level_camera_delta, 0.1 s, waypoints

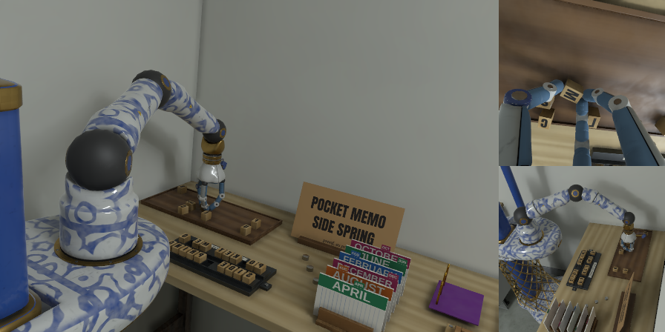R -75 577 1356, 0 100 1, 61 1 -79, 22, tips 0 -38 147, 8 5 147, -8 5 147. Base. Camera 611, 3 30 95, 99 -10 0

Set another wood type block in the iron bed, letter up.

R500500500500499499496t500507499i501499500m499499500 B500500500
